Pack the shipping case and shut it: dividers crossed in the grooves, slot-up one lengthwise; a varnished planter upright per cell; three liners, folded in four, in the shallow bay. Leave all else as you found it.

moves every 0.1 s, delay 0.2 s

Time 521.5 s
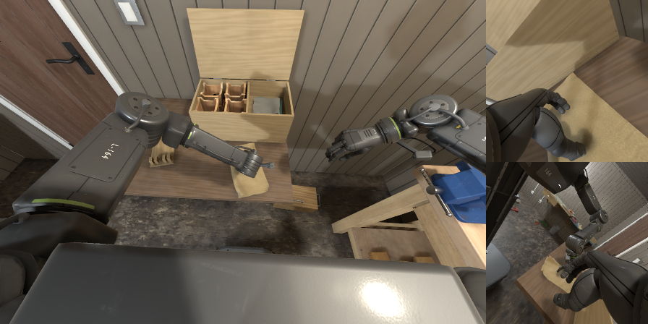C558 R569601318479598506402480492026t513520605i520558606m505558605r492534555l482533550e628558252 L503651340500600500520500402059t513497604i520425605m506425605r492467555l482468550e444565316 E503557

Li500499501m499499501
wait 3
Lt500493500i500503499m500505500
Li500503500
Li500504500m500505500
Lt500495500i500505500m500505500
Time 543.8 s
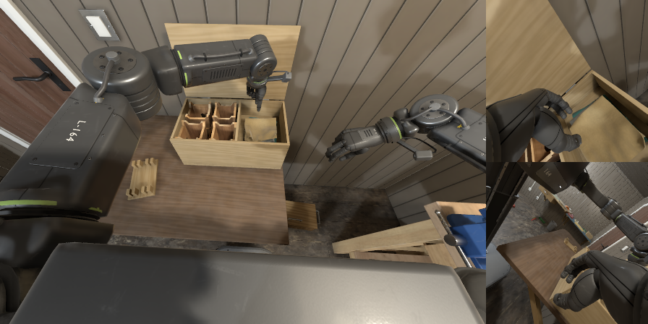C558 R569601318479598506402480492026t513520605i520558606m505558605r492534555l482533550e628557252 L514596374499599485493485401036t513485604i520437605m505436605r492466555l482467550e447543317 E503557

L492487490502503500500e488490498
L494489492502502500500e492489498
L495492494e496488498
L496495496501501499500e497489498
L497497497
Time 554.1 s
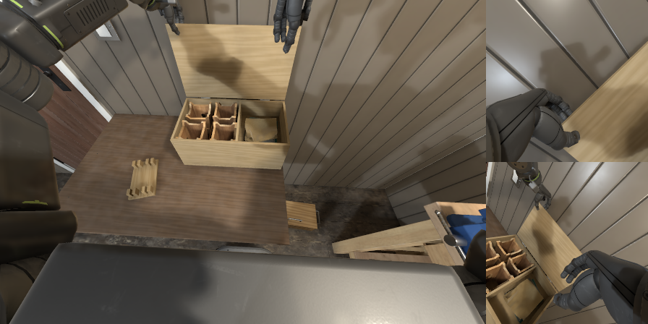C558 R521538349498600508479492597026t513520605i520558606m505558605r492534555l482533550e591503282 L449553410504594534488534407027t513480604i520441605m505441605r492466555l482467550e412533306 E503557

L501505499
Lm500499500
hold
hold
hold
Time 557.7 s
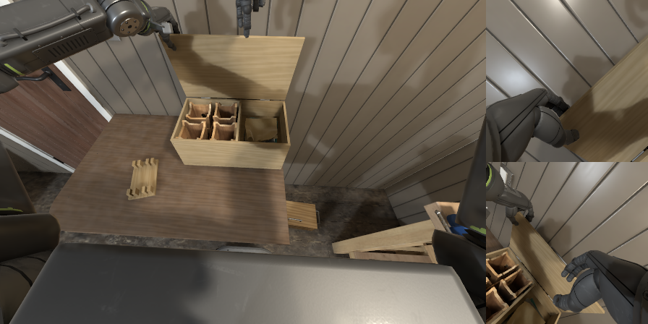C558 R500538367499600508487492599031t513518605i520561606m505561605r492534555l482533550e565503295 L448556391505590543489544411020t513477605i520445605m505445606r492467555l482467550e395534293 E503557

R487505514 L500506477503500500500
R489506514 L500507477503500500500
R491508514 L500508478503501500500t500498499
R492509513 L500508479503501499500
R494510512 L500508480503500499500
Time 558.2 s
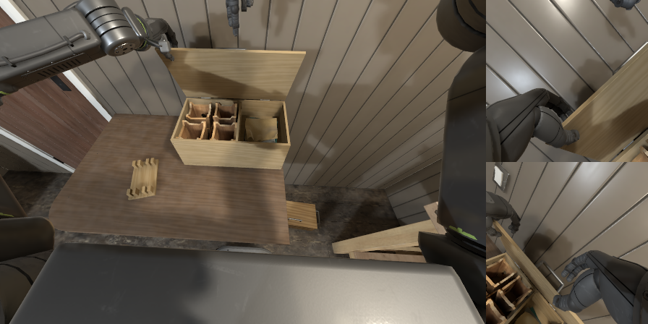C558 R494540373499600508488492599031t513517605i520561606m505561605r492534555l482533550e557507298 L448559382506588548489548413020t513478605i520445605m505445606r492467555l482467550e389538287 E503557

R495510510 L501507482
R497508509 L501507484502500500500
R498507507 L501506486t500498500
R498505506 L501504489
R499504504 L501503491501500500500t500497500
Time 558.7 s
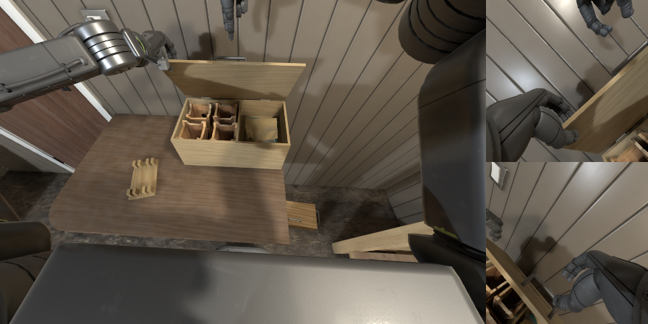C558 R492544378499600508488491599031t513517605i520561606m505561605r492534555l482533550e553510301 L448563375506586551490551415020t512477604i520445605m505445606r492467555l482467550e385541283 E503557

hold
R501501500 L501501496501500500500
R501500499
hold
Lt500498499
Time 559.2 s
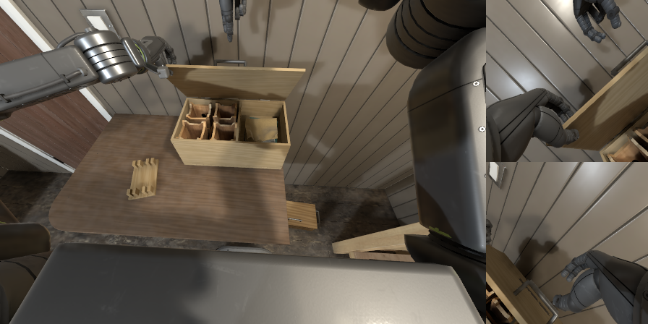C558 R491545380499600509488491599031t513517605i520561606m505561605r492534555l482533550e552512302 L448564373506585552490552415019t512477605i520445605m505445606r492467555l482467550e384542282 E503557

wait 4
R502499498 L502498499
hold
hold
hold
R502500499 Lt501497500
R502502499
R502505498
R501507498
R501509498
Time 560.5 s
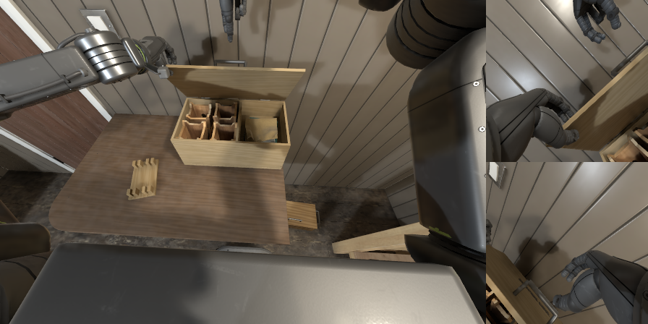C558 R491546380499600509488491599031t513517605i520561606m505561605r492534555l482533550e552512302 L448564373506585552490552415019t512477605i520445605m505445606r492467555l482467550e384542282 E503557

R501512499e498502501
R501515499e499503501
R501517499t500501500i500499500
R501519498
R502520498m500499500 Lt501496499
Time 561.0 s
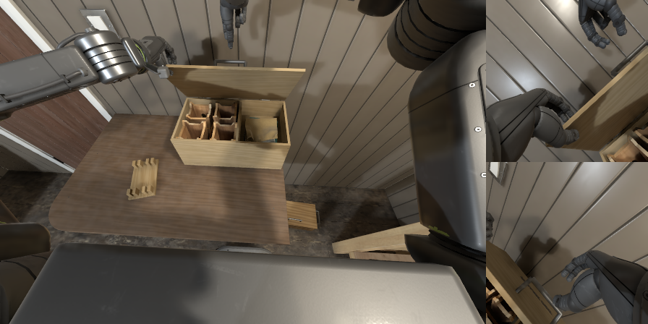C558 R491550380499600509488491599031t513517605i520561606m505561605r492534555l482533550e553512302 L448563373506585552490552415019t512477605i520445605m505445606r492467555l482467550e384542282 E503557

R502520499500501500500
R502519499
R501516499 Lt501497499
R501514498
R501511498
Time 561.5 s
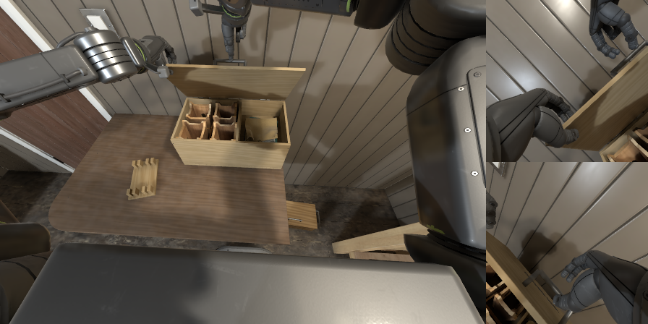C558 R491558380499600509489491599030t513518605i520560606m505560605r492534555l482533550e554515304 L448563373506585552490552415018t513476604i520445605m505445606r492467555l482467550e384542282 E503557

R502509498
R502506499
R501504499
Lt501498500
hold
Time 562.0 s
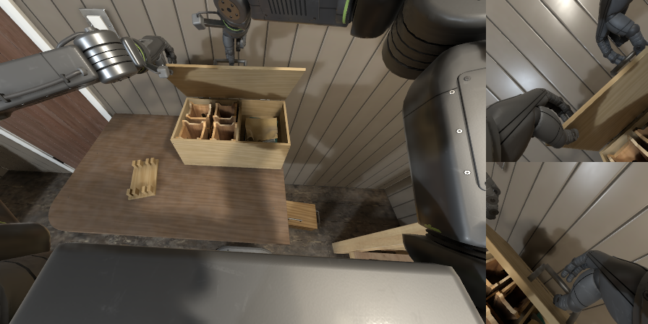C558 R491563380499600509489491599030t513518605i520560606m505560605r492534555l482533550e554516304 L448563373506585552490552415018t513476604i520445605m505445606r492467555l482467550e384542282 E503557

hold
Rt500504500i500496500m500497500 Lt500498500
Rt500506500i500493500m500495500
Rt500506500m500495500
Rt500505500i500493500m500495500
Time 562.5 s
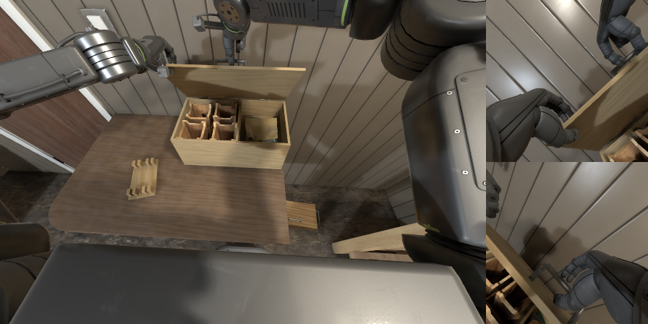C558 R491563380499600509489491599021t513522605i520556606m505557605r492534555l482533550e554516304 L448563373506585552490552415019t513476605i520445605m505445606r492467555l482467550e384542282 E503557

Rt500505500i500493500m500495500
Rt500505500i500493500m500495500
Rt500505500i500493500m500495500 Lt500499499
Rt500506500i500494500m500494500
Rt500506500i500498499m500494500
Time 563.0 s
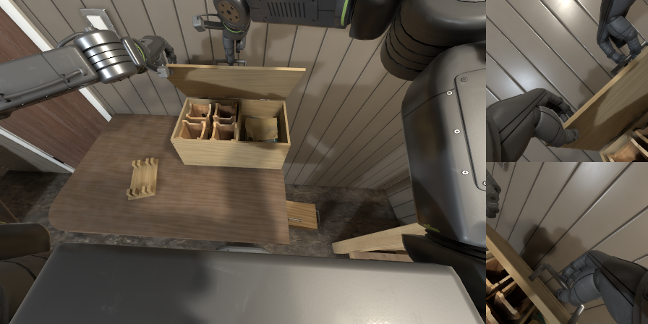C558 R491563380499600509489491599008t513529605i520548606m505550606r492534555l482533550e554516304 L448563373506585552490552415019t513477605i520445605m505445606r492467555l482467550e384542282 E503557

Rt500501499i499499498m500494499
Rt500507498i499493498m500498499
Rt501517494i497487496m499496497r500500498l500500499 Lt500497500
Rt502525490i496484494m499492495l501500498 Lt500496500
Rt502527488i495483493m499491495r500500497
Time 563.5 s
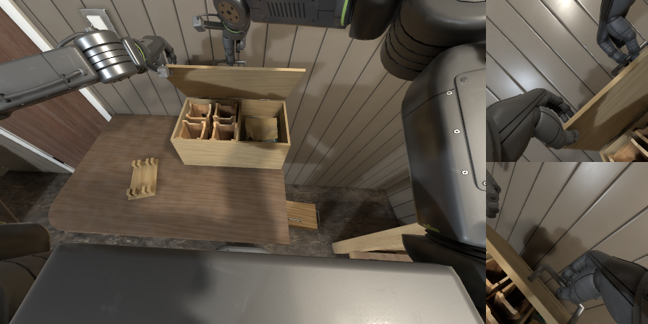C558 R491563380499600509489491599003t513530605i521546607m505545605r492534555l482533550e554516304 L448563373506585552490552415020t513478604i520445605m505445606r492467555l482467550e384541282 E503557

Rt502525488l501501498
Rt502524489r500500498l501500498
Rr500500498l500500498
Lt501497499
Rm500495496r500500498l500500498
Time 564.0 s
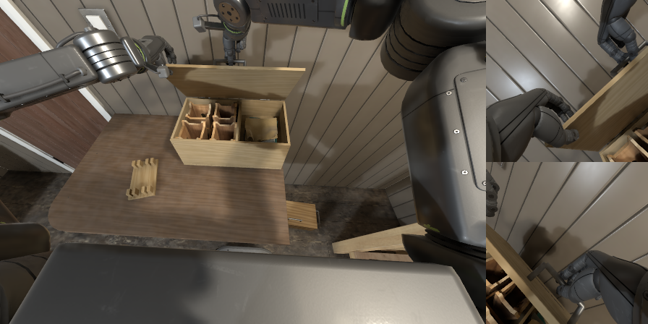C558 R491564380499600508489491599000t515532605i524545606m504542604r492534551l482533546e554516304 L448563373506585552490552415019t512477605i520445605m505445606r492467555l482467550e384541281 E503557

L501499498
Ri492484493m500495497r500500498l500501498
L501498498t501500499i500497500m500498500e501496501
L501497497
Rr500501499l500501499 L501495496t500504500i500495500m500495500
L502495496t500505500
L501495496t500506501i500495500m500495500
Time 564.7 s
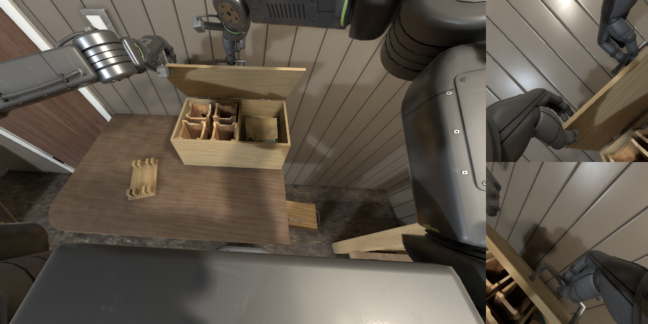C558 R491564379499600509489491599000t513533604i518545606m504543604r492534548l482534543e554516304 L448563373507585552490552415023t513478604i520442605m505442606r492467555l482467550e384540281 E503557

L501495496i500497500
Rt501523489r500501499 L500494495
L500492494
L500489492t500501500
L500487491
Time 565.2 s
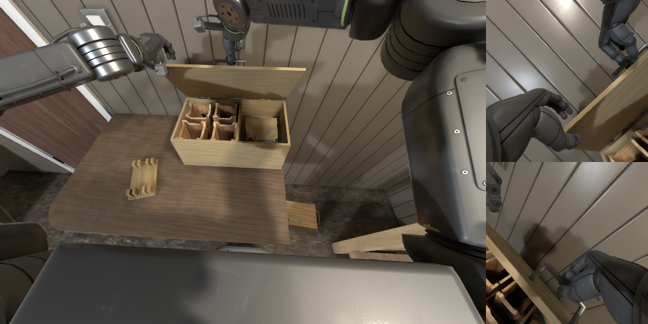C558 R491564379499600509489491599000t513533604i518546606m504543604r492535547l482535543e554516304 L448561371507585552490552415034t513484605i520438605m506437606r492467555l482467550e384540280 E503557

L500485489
L499483487
L497482485
L494484484
L490487483499501500500
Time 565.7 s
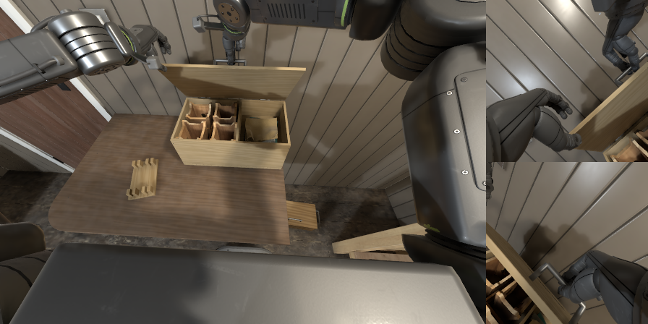C558 R491564379499600509489491599000t513533604i518546606m504543604r492535547l482535543e554516304 L447555368506585552490552415034t513484605i520438605m506437606r492467555l482467550e382539278 E503557

L485491482498502501500
L481495480497503501500
Rt500522490i497482492r499501500 L477498478497503501500
L473499476497503500500
L470500475497503501500
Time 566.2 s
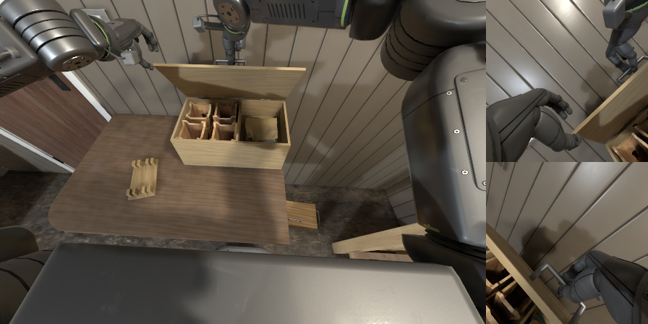C558 R491564379499600509489491599000t513533604i519546607m504543604r492535547l482535543e554516304 L440552360507587549487550414034t513484605i520438605m506437606r492467555l482467550e378540269 E503557

R501497497t499523489i494484493 L469500474497503501500
L470500474497503501500
L472500476497503500500
Rm501496498 L474500478497503500500
L477500480
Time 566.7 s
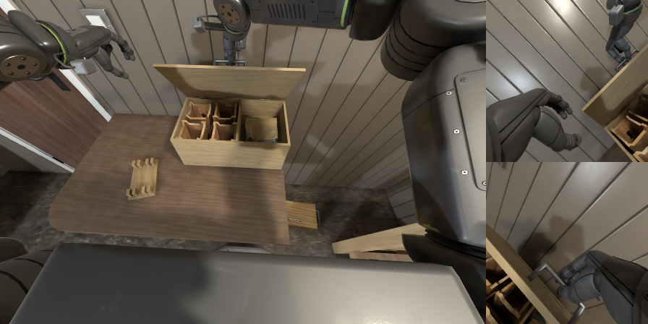C558 R491564379499600508489491599000t513532605i524544606m504542603r491536547l482535543e554516304 L428553351509589545483546413034t513484605i520438605m506437606r492467555l482467550e373546255 E503557

L480500482498502501500
Rt499525489i491484493m500498499 L484500484498502501500
L486500487
L489500489
L492499491499501500500
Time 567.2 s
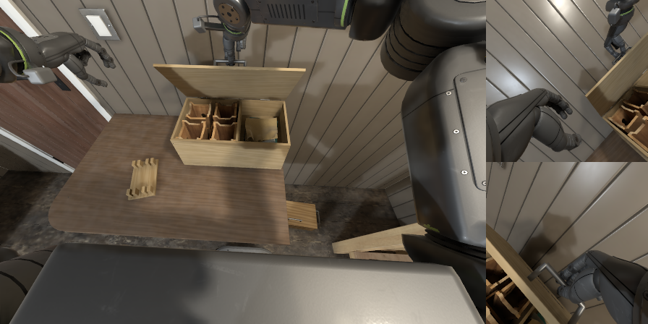C558 R491564380499600509489491599000t513532605i523545606m505542604r491536547l482535543e554516304 L419553344510590542480543412034t513484605i520438605m506437606r492467555l482467550e372550246 E503557

R501497498500499500500t500524489i492482492 L494499493
L496499495
hold
R501497497
hold
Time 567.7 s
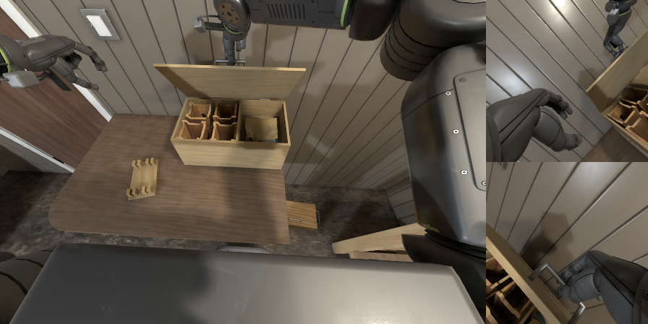C558 R491564380499600508489492599000t513532605i522545606m505542604r491536547l482535543e554517304 L416553342510590542479543412034t513484605i520438605m506437606r492467555l482467550e372551243 E503557

hold
R501497496
R501498494
R501500492i493481491
R500501489
R500502486501499500500
R500504484
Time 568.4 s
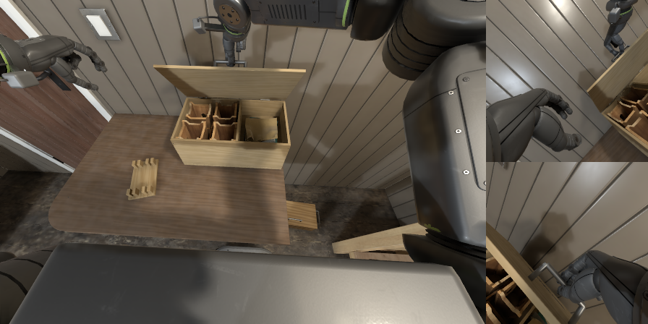C558 R491564378499600508489492599000t513532605i522545606m505542604r491536547l482535543e555516304 L416553342510590541479543412034t513484605i520438605m506437606r492467555l482467550e372551243 E503557

R500505482e504493497
R500507480
R500509478
R500511476501500500500
R500512476
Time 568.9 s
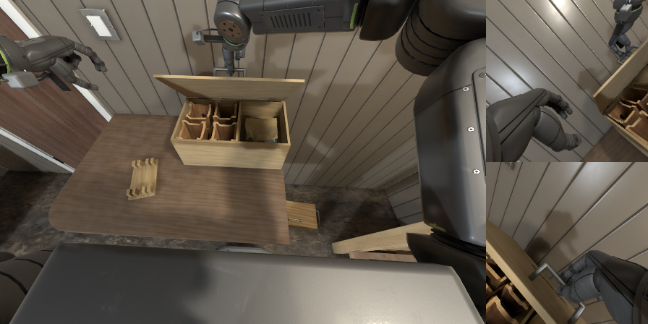C558 R491569372499600509489491599000t513532605i522545606m505542604r491536547l482535543e558514302 L416554342510590541479543412034t513484605i520438605m506437606r492467555l482467550e372551242 E503557

R500513476
R500514477
R501515478500499500500
R501515478501499500500
R501516479e506510504
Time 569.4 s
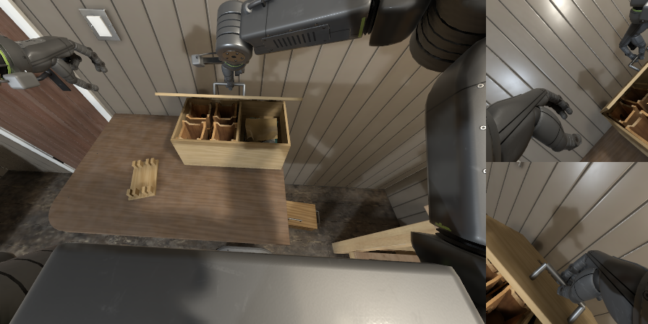C558 R491576363499599511489489599000t513533604i522545606m505542604r491536547l482535543e560513301 L416554342510590541479543412034t513484605i520438605m506437606r492467555l482467550e372551242 E503557

R500517479e505511505
R500518480
R500518481501499500500
R501518482
R501518483e502513506
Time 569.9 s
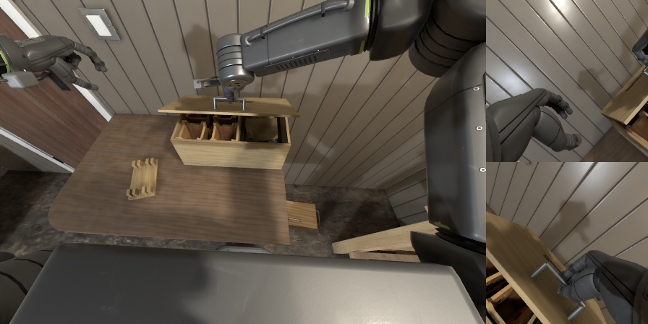C558 R490583357499599512489488599000t513534604i522545606m505542604r491536547l482535543e561516303 L416554342510590541479543412034t513484605i520438605m506437606r492467555l482467550e372551242 E503557

R501517485e504519508
R501515487e504519508
R501513488e502514506
R501511489t501521490i493480491
R501511490
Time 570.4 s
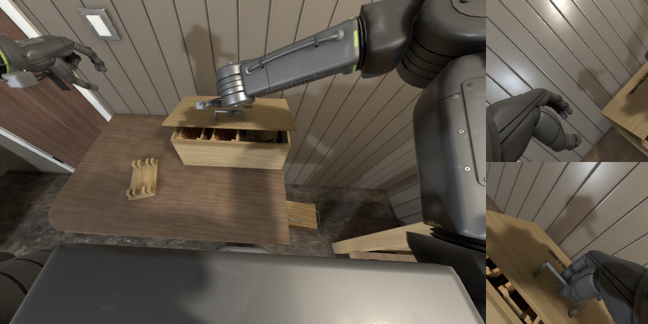C558 R490591353499599513489487599000t513534604i522545606m505542604r491536547l482535543e562521305 L416554342510590541479543412034t513484605i520438605m506437606r492467555l482467550e372551242 E503557

R501510491501499500500
R501509491
R501507492
R501506493
R501505493
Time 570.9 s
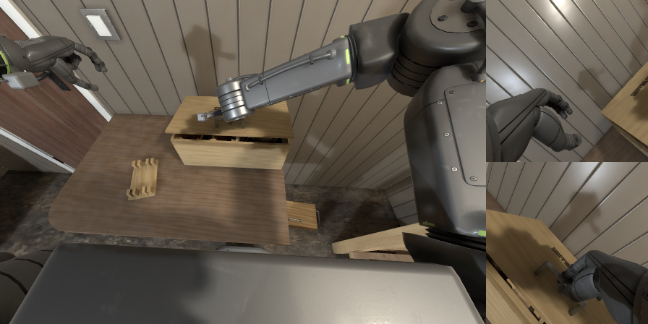C558 R490596350498599513489487598000t513535604i521546607m505542604r491536547l482535543e562524307 L416554342510590541479543412034t513484605i520438605m506437606r492467555l482467550e372551242 E503557

R501504494m500499499
R501504494
R502504494
R502504494
R501504494
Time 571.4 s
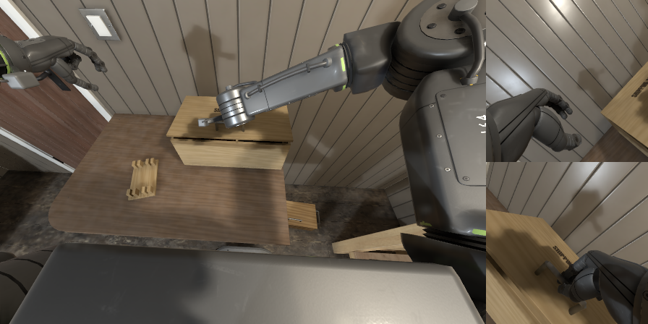C558 R490599350498599514489486598000t513535604i521546607m506543604r491536547l482535543e562526307 L416554342510590541479543412034t513484605i520438605m506437606r492467555l482467550e372551242 E503557

R501504494
R501504494m499493496
R501503494
R501503495
R502502495
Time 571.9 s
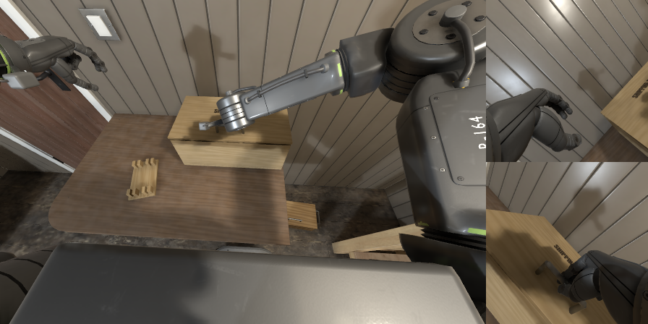C558 R490601349498599514489486598000t513535604i521546607m505542603r491536547l482535543e561527308 L416554342510590541479543412034t513484605i520438605m506437606r492467555l482467550e372551242 E503557

R502501495
hold
hold
hold
Rt501516493i495484493m499497498 Lt500501500i500499500m500499500
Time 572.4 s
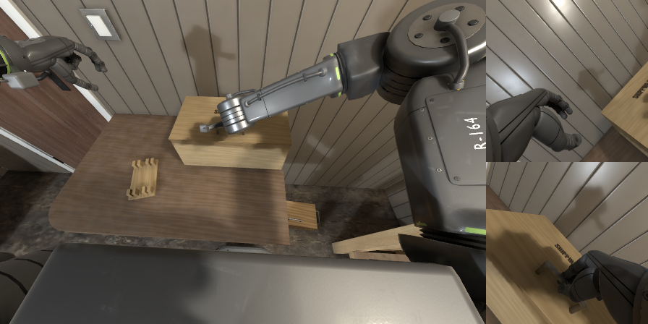C558 R490602349498599514488486598000t514534604i521545606m505541603r491536547l482535543e562528308 L416554342510590541479543412034t513484605i520438605m506437606r492467555l482467550e372551242 E503557

R501499495t500506498i498495498m500499499 Lt500502500i500498500m500498500
R501500495t500499500i499501500m500501500 Li500498500
Rt499499500i499501500 Lt500502500i500498500
R501500497t499498500i499501500m500501500 Lt500502500i500498500m500498500
Rt500497500i499500500m500501499
Rt500494500i499505500m500504499r500499501l500500501
Rt500489500i499511498m500512499r500500503 Lt500502500i500498500m500499500
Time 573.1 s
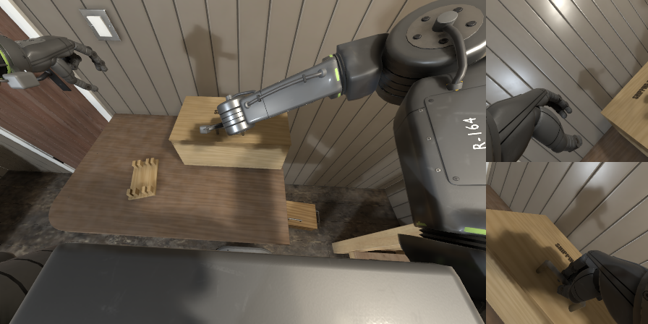C558 R490603349498599513488487598003t513532604i521550607m506545605r491536547l482535543e561529309 L416554342510590542479543412040t513487605i520434605m506434606r492467555l482467550e372551243 E503557

Rt499484500i498511497m500516499r500498505l500498504
Rt499489500i499510498m500516500r500499503l501497504 Lt500502500i500498500m500498500
Ri500505500m500508501r500500502l501499504
Rt500498500r500500502l501500503 Lt500502500i500498500m500498500
Rm500499501
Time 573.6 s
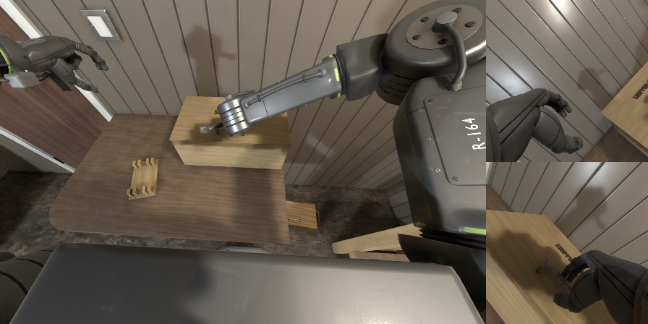C557 R490603349499599513488487598032t513517604i519562605m506563604r491534552l482533547e561529309 L416554342510590542479543412044t513489605i520432605m506433606r492467555l482467550e372551244 E503557

Rr500500502
Rr500500502l500500501
R501499499501500500500t500499500 Lt500502500i500499500m500498500
R501497499e497496499
R501495498t500498500i500501500m500501500r500499501 Lt500502500i500498500m500498500
R501491498t500499500
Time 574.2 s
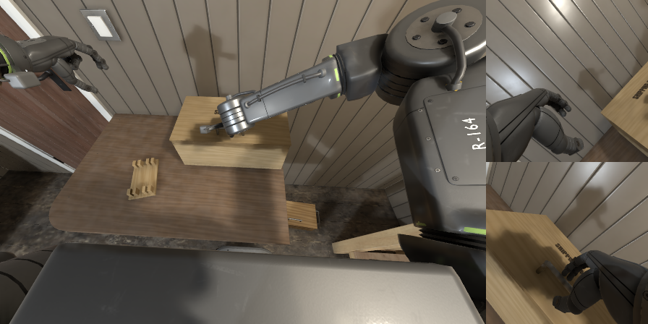C557 R490603349499599514488486598035t513516604i520563606m506563605r491534555l482533550e561528309 L416554342510590542479543412048t513491605i520430605m506430606r492467555l482467550e372551243 E503557

R501489497t500498500i500503500m500503500 Lt500502500i500497500m500498500
R501485497t500498500i500502500
R501482496t500498500i500502500m500502500 Lt500503500i500498500m500497500
R502479496t500497500i500502500m499503500
R502478496i500502500 Lt500503500i500498500m500498500
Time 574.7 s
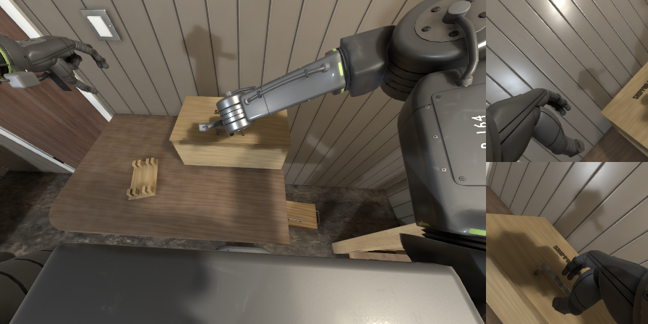C558 R490599349499599514488486598039t512514604i520565606m506566605r491534556l482533550e562525308 L416554342510590542479543412053t512493605i520427605m506428606r492467555l482467550e372551243 E503557

R504478495t500496500i500504500m500503500
R506479494t500498500i500502500e507486493 Lt500502500i500497500m500498500
R512481493499498500500t500496500i500504500m500503500e513486492
R518483492499496500500t500498500i500502500 Lt500502500i500498500m500497500
R524485490499494500500t500496500i500504500m500504500
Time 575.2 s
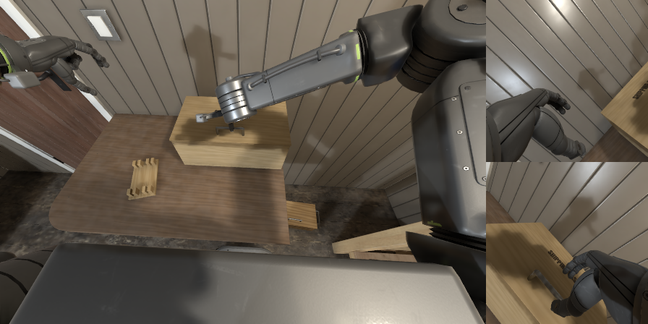C558 R491590347499599514488486598047t512510604i520569606m505569605r491534556l482533550e565520305 L416554342510590542479543412059t512497605i520425605m506425606r492467555l482467550e372551243 E503557

R529487489499493499500i500502500m500502500 Lt500503500i500498500m500498500
R533487488499493499500t501496500i500504500m500504500 Lt500502500
R536486487499492499500i500502500m500502500e540492480 Lt500502500i500498500m499498500
R538485486498492500500t500495500i500505500m500505500e543493476
R539485485498491500500t500498500i500502500m500502500e545494473 Lt500502500i500498500m500497500
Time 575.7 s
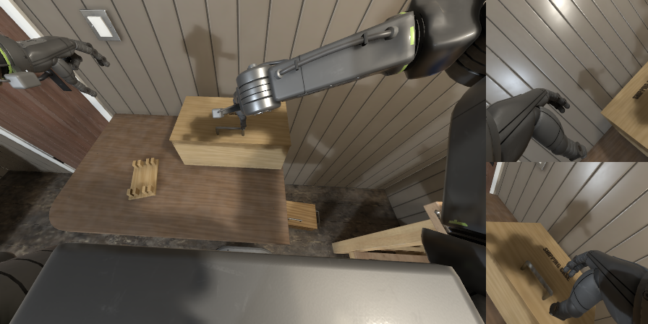C558 R503584343498599512478487597057t513505604i520574606m505574605r491534556l482533550e579516299 L416554343510590542479543412065t512500605i520422605m506422606r492467555l482467550e372551243 E503557

R540485484498491500500t500495500i500505500m500505500
R540485484499491499500t500497500i500502500m500503500 Lt500502500i500497500m500498500
R541485485499491499500t500494500i500505500m500506500
R540485485499491499500t500498500i500502500m500503500 Lt500502500i500498500m500498500
R539486485498491499500t500495500i500505500m500505500
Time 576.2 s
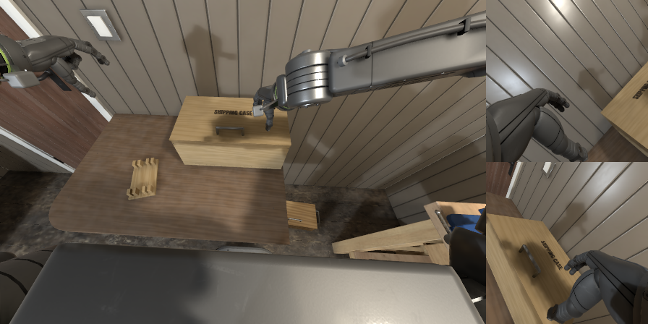C557 R517578337497599511467489594067t513499604i520579606m505579605r491534556l482533550e598515287 L416554343510590542479543412071t512502605i520419605m505419606r492467555l482467550e371551243 E503557

R537486486498492499500t500497500m500503500e534506464 Lt500502500i500498500m500498500
R535487487498493499500t500496499i500504499m500504500e530507466
R531488488499493500500m500503500e526509469 Lt500502500i499498500m500498500
R528489489499494500500t500497499i500503499m500503500
R525491490499494500500t500498500i500502500m500501500 Lt501502500i500498500m500497500
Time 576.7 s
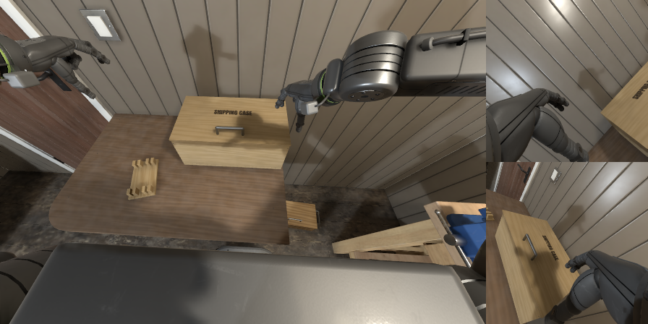C557 R534572332497600508455491589080t512493604i520585605m505586605r491534556l482533550e613518273 L416553343510590542479543412077t512505605i520415605m505416606r492467555l482467550e371551244 E503557

R522492492499495499500t500498500i500502500m500502500 Li500499500
R519493493499496499500t501500500i500499500m500501500 Lt500502500i500498500m500497500
R515494494499497499500t500499500i500501500m500502500
R512495495499498500500 Lt500502499i500498499m500498499
R508497496
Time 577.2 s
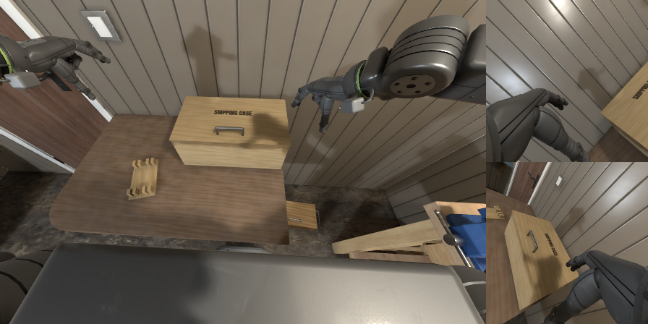C557 R542569329497600507449492586081t513491604i520587605m505588605r491534556l482533550e619523264 L416554343510590542479543412081t513508604i520414605m505413606r492467555l482467550e371551244 E503557

R506498497500499500500 Lt500502500i500497499m500498500
Li500496499
R503498498500499500500 Lm500499500
hold
hold
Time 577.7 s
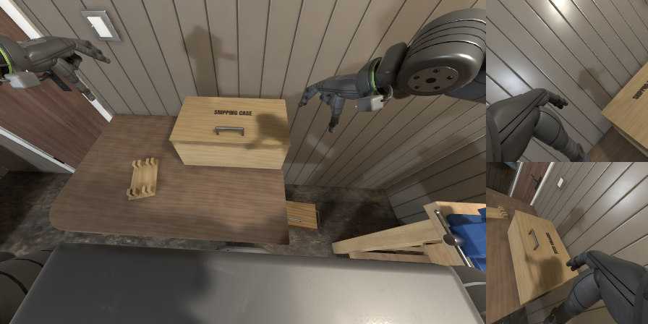C557 R545568328497600506447493585081t512490603i520589604m505589605r491534556l482533550e621525262 L416554343510590542479543412081t513510603i520411605m505410605r492467555l482467550e371551244 E503557

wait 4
R500500499 L500500498
L499500498
hold
R500500499 L500499499
hold
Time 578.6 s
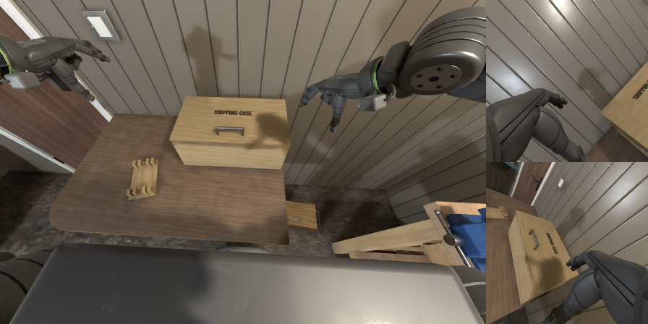C557 R545568328497600506447493585081t512490603i520589604m505589605r491534556l482533550e621525262 L416554343510590542479543412081t513510603i520411604m505410605r492467555l482467550e371552243 E503557

hold
hold
hold
hold
hold
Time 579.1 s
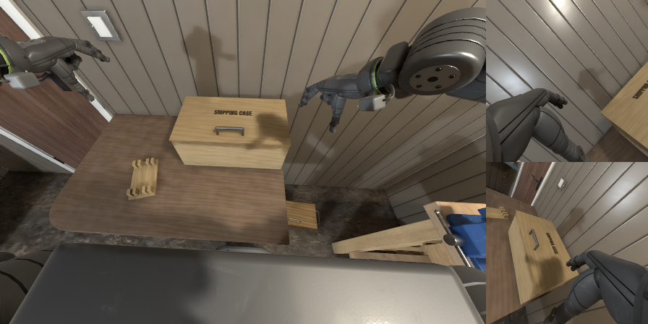C557 R545568328497600506447493585081t512490603i520589604m505589605r491534556l482533550e621525262 L416554343510590542479543412081t513510603i520411604m505410605r492467555l482467550e371552243 E503557

hold
hold
hold
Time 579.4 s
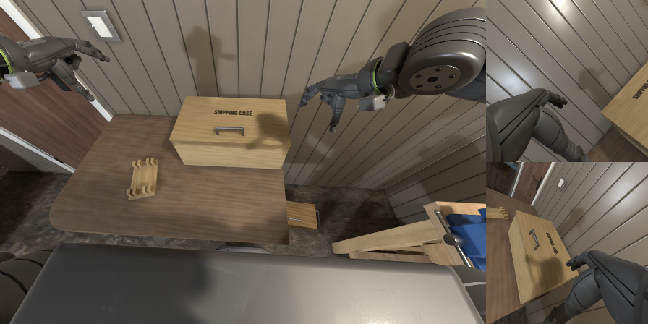C557 R545568328497600506447493585081t512490603i520589604m505589605r491534556l482533550e621525262 L416554343510590542479543412081t513510603i520411604m505410605r492467555l482467550e371552243 E503557

hold
hold
hold
hold
hold
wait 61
done
